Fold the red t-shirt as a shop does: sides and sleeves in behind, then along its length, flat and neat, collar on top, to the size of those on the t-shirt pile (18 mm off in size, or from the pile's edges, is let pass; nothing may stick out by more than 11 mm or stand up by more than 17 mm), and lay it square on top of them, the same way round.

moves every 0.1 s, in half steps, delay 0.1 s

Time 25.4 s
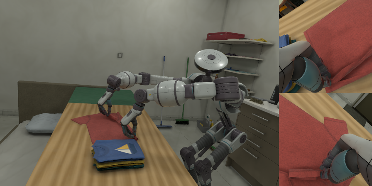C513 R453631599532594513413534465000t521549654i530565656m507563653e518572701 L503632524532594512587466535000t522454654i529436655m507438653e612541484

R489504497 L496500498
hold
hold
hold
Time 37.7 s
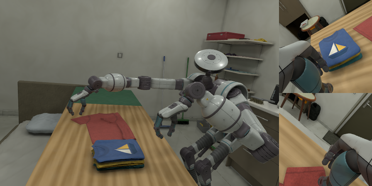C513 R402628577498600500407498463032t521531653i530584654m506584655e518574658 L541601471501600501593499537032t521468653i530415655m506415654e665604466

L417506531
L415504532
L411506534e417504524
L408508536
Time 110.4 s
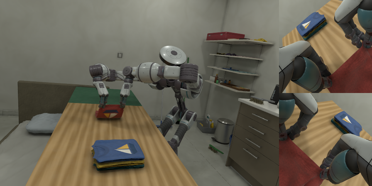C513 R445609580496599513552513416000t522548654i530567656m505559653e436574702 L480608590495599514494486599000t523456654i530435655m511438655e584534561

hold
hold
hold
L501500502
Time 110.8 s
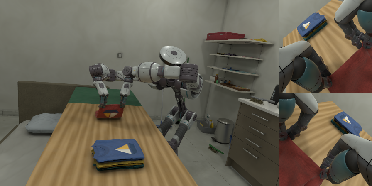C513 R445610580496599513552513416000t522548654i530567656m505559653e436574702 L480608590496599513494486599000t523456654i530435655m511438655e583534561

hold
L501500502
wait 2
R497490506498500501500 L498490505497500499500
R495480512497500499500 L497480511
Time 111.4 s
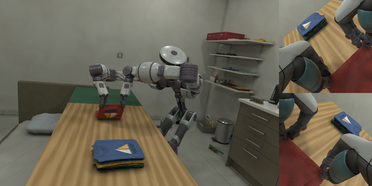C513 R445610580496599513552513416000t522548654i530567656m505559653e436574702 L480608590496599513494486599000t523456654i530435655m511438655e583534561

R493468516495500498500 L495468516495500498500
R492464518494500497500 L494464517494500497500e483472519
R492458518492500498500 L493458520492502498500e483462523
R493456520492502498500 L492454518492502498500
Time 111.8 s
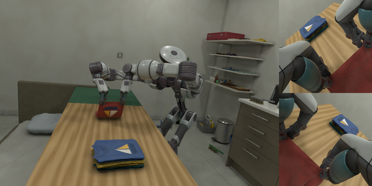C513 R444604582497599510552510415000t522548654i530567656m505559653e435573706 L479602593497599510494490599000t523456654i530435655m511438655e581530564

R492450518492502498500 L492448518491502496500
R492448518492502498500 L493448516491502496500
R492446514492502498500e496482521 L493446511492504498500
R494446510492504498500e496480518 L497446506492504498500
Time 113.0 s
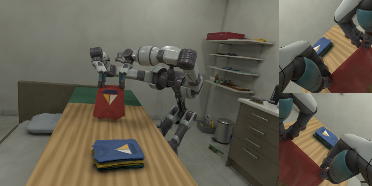C513 R440574585502600494541494409000t522548654i530567656m505559653e433564714 L476572592501600493507507600000t523456654i530435655m511438655e581512573

R496470484496512500500 L498470471496512500500
R496476484497510499500e503482494 L497474474496510500500
R497480486497508499500e502480496 L498480476498508501500
R499484489497508499500e502488499 L498486480498508501500
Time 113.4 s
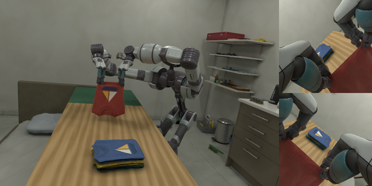C513 R439567582501600491534491406000t522548654i530567656m505559653e434560713 L476565586501600490515509598000t523455654i530435655m511438655e584511572

R499492494 L499494487
L498494497
hold
hold
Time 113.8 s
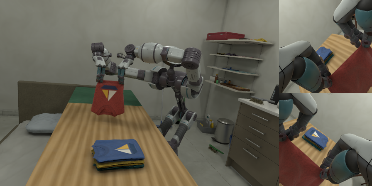C513 R439565580501599490530490405000t522548654i530567656m505559653e434558712 L475563583501599490518510598000t523455654i530435655m511438655e586511571

hold
hold
hold
hold
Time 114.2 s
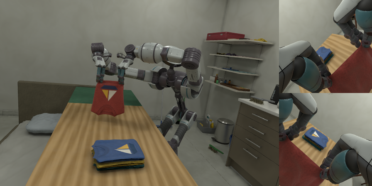C513 R439565580501599490530490405000t522548654i530567656m505559653e434559712 L475563583501599490518510598000t523455654i530435655m511438655e586511571

hold
hold
hold
hold
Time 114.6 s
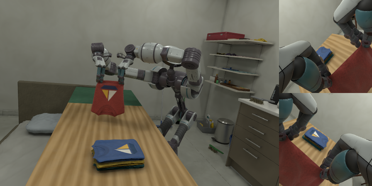C513 R439565580501599490530490405000t522548654i530567656m505559653e434559712 L475563583501599490518510598000t523455654i530435655m511438655e586511571

hold
hold
L501500497
R495500496500504500500 L496498489500504500500
R491498489500508500500 L493498479500508500500
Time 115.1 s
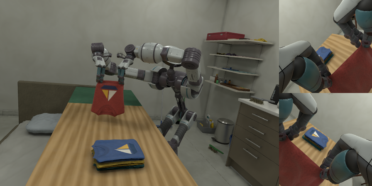C513 R439565580501599490530490405000t522548654i530567656m505559653e434559712 L475563583501599490518510598000t523455654i530435655m511438655e586511571

R486496483500512500500 L488496470500512500500
R484494479500514500500 L485496462500514500500e513506490
R482494476498516501500 L482494455500516500500e516508488
R482494473498518501500 L480494452500518500500
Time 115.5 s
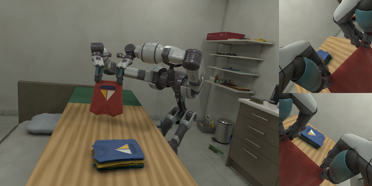C513 R436565577500599490523490403000t522548654i530567656m505559653e435557711 L473563577500599490525510596000t524455654i530435655m511438655e588512570

R481494471500520500500 L478494446499520503500e512540472
R479494468500522500500 L475494440499522503500e510548469
R478494464501524502500 L476496433501524502500
R481494462499524503500 L473494432500526500500
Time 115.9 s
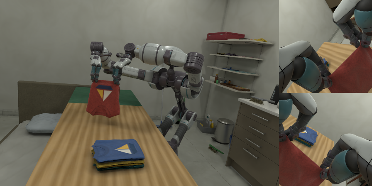C513 R432563572499599490510490401000t522548654i530567656m505560653e436555707 L468562567499599490538510592000t524455654i529435655m511438655e590519565

R483492462498526501500 L473492428498526501500
R483492462498528501500 L472492426499528503500e512524484
R483494459498530501500 L470494423499530503500e510524485
R484496456499530503500 L470496423499530503500e504528486
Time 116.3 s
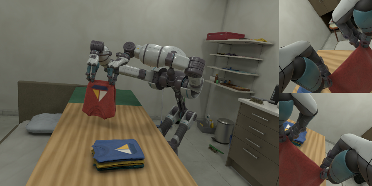C513 R428562563497599490491490401000t522548654i530567656m505560653e438551700 L463560552498599490554510583000t524455654i529435655m511438655e592524562

R488494454500530500500e519472461 L470496423501530502500e500530488
R489496456500530500500 L471494420501530502500e495528491
R491494457498528501500 L472494422499530503500e489528493
R493496456499528503500 L471494425499530503500e482528496
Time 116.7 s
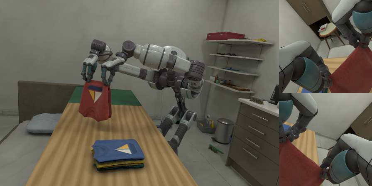C513 R425561554496600491470491405000t522548654i530567656m505560653e442546692 L457559537496600492571509570000t524455654i529435655m511439655e591529560

R496496456499528503500 L471496429499528503500
R498496455501528502500 L472496431499528503500
R500496459500526500500 L474496434499526503500
R501498461498524501500 L476496438499524503500
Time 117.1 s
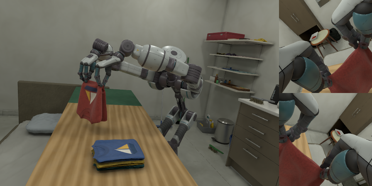C513 R424560546493600493453490413000t522548654i530567656m505560653e448543682 L451559522494600493583509555000t524455654i529435655m511439655e586535560

R500498463499522503500 L478496446498522501500
R500496468501520502500 L479496450498520501500
R504498470501518502500 L482496455498518501500
R503498473499516503500 L486500460498516501500
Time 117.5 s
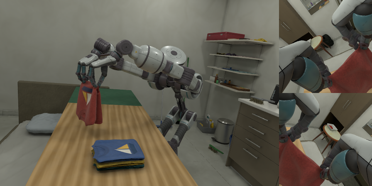C513 R424560538492600494439491421000t522548654i530567656m505560653e455540673 L447558510492600494591510540000t524455654i529435655m511439655e576539563

R502498476498514501500 L488496467498514501500
R502498483500512500500 L491498475498510501500
R503500489 L493498488
L497500495
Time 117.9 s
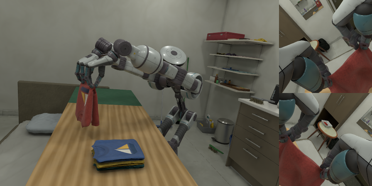C513 R424560533492600495431490428000t522548654i530567656m505560653e460539666 L444558503491599495595510531000t524455654i529435655m511439655e565540569

hold
hold
hold
hold
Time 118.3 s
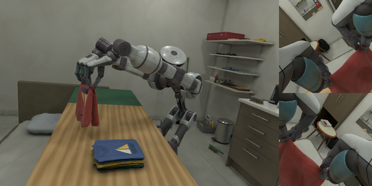C513 R424560532491599495431490428000t522548654i530567656m505560653e461539665 L444558502491599494595510531000t524455654i529435655m511439655e564540570

L499500498500502500500
hold
L500500500
hold
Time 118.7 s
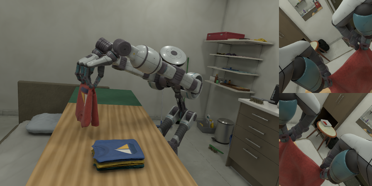C513 R424560532491599495431490428000t522548654i530567656m505560653e461539665 L444558502491599494595510530000t524455654i529435655m511439655e563540571

hold
hold
hold
R500498500500502500500
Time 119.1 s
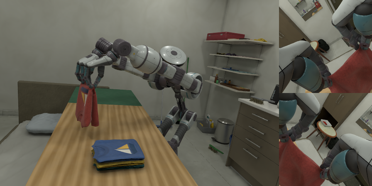C513 R424560532491599495431490428000t522548654i530567656m505560653e461539665 L444558502491599494595510530000t524455654i529435655m511439655e563540570

hold
hold
hold
hold
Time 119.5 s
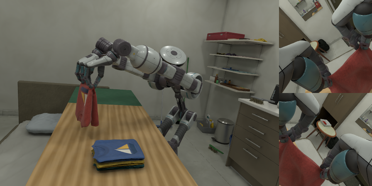C513 R424559532491599495430490429000t522548654i530567656m505560653e461539665 L444558502491599494595510530000t524455654i529435655m511439655e563540570

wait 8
B500501500
B501503499
R500500500 B501506498
B502508498
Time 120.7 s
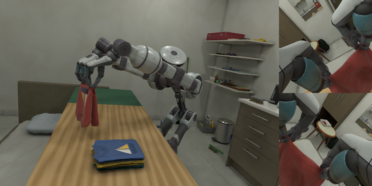C513 R424559532491599495430490429000t522548654i530567656m505560653e461539665 L444558502491599494595510530000t524455654i529435655m511439655e563540570

B503511497
R502500499 B504514496
B504517495
B504520495
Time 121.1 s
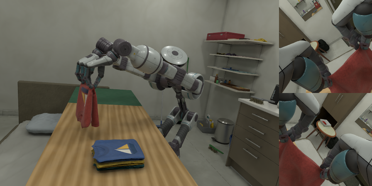C513 R425559530491599495430490430000t522548654i530567656m505560653e463539662 L444558500491599494595510529000t524455654i529435655m511439655e564540567

B505522494
B506525493
B507527492
B507529491
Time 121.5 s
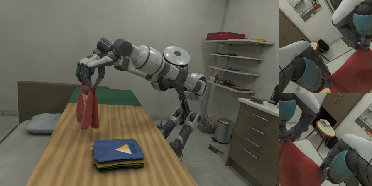C513 R427559526491599495429490431000t522548654i530567656m505560653e467539657 L446557495491599495596510527000t524455654i529435655m511439655e567540560

B508531491
B508533491
B508534490
B509536490
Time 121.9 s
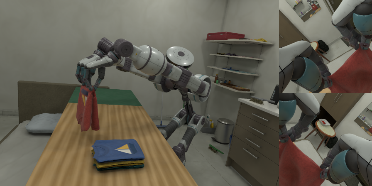C513 R429559520491599495427490433000t522548654i530567656m505560653e473539650 L447558488491599495596510525000t524455654i529435655m511439655e570540550

B510538489
B510539489
B510540488
B510541489
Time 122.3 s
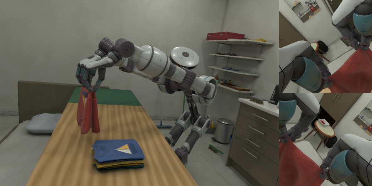C513 R432559512491599496425490435000t522548654i530567656m505560653e479539641 L449558480490599495597510522000t524455654i529435655m511439655e573540538

B510541488
B510542488
B510542488
B511542488
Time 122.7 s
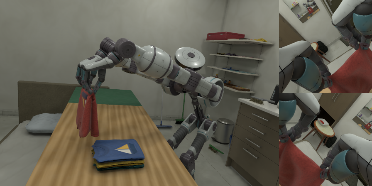C513 R435559503491599496423490437000t522548654i530567656m505560653e486539631 L450558471490599495598510519000t524455654i529435655m511439655e577540525

B511542488
B511542488
B510542488
B510541488
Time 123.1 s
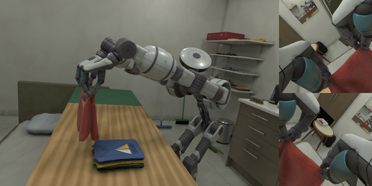C513 R437560494491599496421490440000t522548654i530567656m505560653e493539620 L451558461490599496598510515000t524455654i529435655m511439655e580540511

B510540489
B509539489
B509537489
B509536489
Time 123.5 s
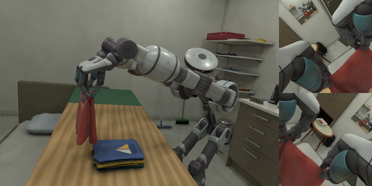C513 R439559486490599497419490443000t522548654i530567656m505560653e499539609 L453558452490599496599510512000t524455654i529435655m511439655e582540498

B509534490
B508533491
B507531492
B507529492
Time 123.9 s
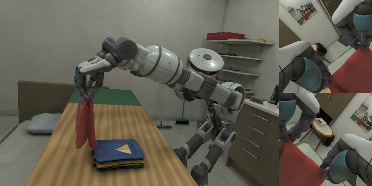C513 R440560478490599497417490445000t522548654i530567656m505560653e504539600 L453558445490599496599510509000t524455654i529435655m511439655e584540486

B507527492
B506524493
B505522494
B504519495
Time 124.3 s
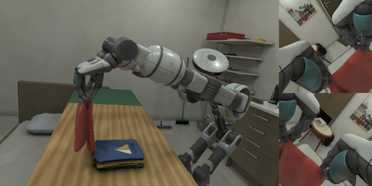C513 R442559472490599497416490447000t522548654i530567656m505560653e508539593 L453558438490599497599510507000t524455654i529435655m511439655e585540477

B504517495
B504514496
B503511497
B502508498
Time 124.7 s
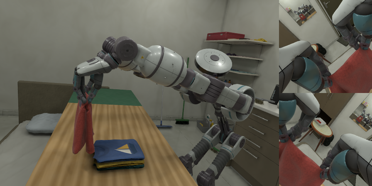C513 R442559469490599497415490448000t522548654i530567656m505560653e510539588 L454558434490599497599511506000t524455654i529435655m511439654e586540471

B501505498
hold
hold
hold
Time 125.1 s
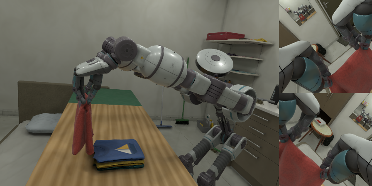C513 R442560467490599497415490449000t522548654i530567656m505560653e511539587 L453558433490599497599510505000t524455654i529435655m511439654e586540470

hold
hold
hold
hold
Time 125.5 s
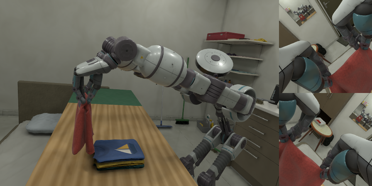C513 R442560468490599497415490449000t522548654i530567656m505560653e511539587 L453558434490599497599510505000t524455654i529435655m511439654e586540470

hold
hold
hold
hold
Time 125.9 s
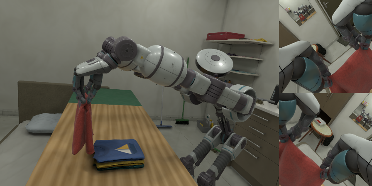C513 R442560468490599497415490449000t522548654i530567656m505560653e511539587 L453558433490599497599510505000t524455654i529435655m511439654e586540470

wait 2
R495506503 L492506502
R489512504 L486512503
R482518505500502500500 L480520505500502500500
R483520507 L480522505
R488522507498502501500 L484524504499502498500
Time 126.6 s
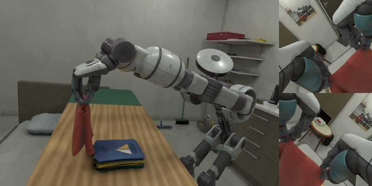C513 R440562468490599497415490449000t522548654i530567656m505560653e510540587 L451560434490599497599511505000t524455654i529435655m511439654e583541473

R490524506 L487524505
R491526505500502500500 L491526505
R496532505 L495530503
R505538502 L504538500
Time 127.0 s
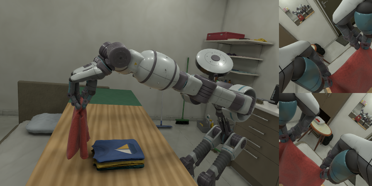C513 R438566470490599497414490450000t522548654i530567656m505560653e509543588 L448565435490599497599510504000t524455654i529435655m511439654e579543477

R514542504499500503500 L513542502499502503500
R522538506e486512531 L523540503
R528532509499500503500 L530532508500500504500
R535518510499500503500 L536520512e564518434
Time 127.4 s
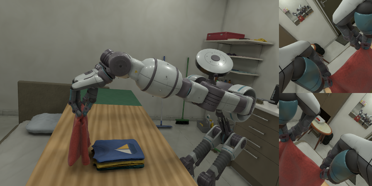C513 R440575470489599497414489450000t522548654i530567656m505560653e506547593 L450573435489599496599511503000t524455654i529435655m511439654e587549465

R541512511499500503500 L544510512500500504500e567508436
R548504512499500503500 L549506514500502504500e568506441
R553502516500500504500 L555504515501502506500e570506442
R557504516498500505500 L556504514501500506500
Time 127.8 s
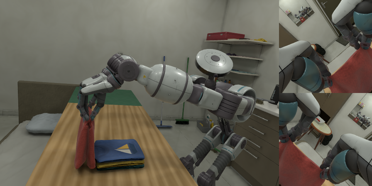C513 R448578473486599496414486450000t522548654i530567656m505560653e504547600 L458576438486599495599514503000t524455654i529435655m511439654e601552452

R552506514 L554506513500500504500
R533506509 L534504508
R511502503500500500500 L512502505
hold
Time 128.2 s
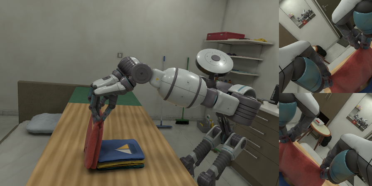C513 R458578475483598495415483450000t522548654i530567656m505560653e502547606 L468577440483598494598518503000t524455654i529435655m511439654e613553443

hold
hold
hold
L503498501
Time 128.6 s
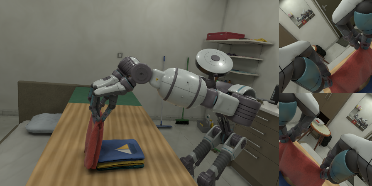C513 R458579475483598495415483450000t522548654i530567656m505560653e502547606 L468577441483598495599517503000t524455654i529435655m511439654e613553443

R500498500
hold
hold
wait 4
R522508506499500503500 L522508506499500503500
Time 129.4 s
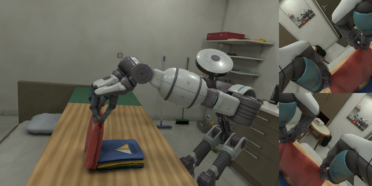C513 R458578475483598495415483450000t522548654i530567656m505560653e502547606 L468577441483598495599517503000t524455654i529435655m511439654e613553443

R541516511498500505500e495500519 L543516510498500505500
R554522513498500505500e494502522 L555524512499500507500
R554522513498500505500e495500524 L555524515499502507500
R549528514498500505500 L552530514498502505500
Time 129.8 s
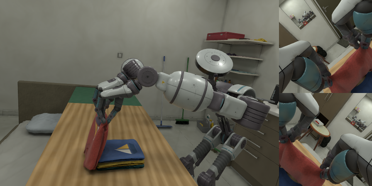C513 R464581477480598494415479451000t522548654i530567656m505560653e501547609 L474580442480598494598520503000t524455654i529435655m511439655e622556438

R545530514498500505500 L547528515498500505500
R544534512500500504500 L545534514500500504500
R544534512498500505500 L544534512501500506500e557516479
R543532510499500507500 L544534512499502507500
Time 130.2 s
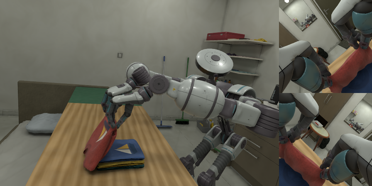C513 R474587480476597493417475451000t522548654i530567656m505560653e500549613 L484586446476597492597525503000t524455654i529435655m511439655e634560433

R541534511498500505500 L544534512498502505500
R540536510500500504500e498510504 L541538511499500503500
R536538512500502504500e498510501 L537538509500500504500
R535536510500500504500e498510501 L535538510500500504500
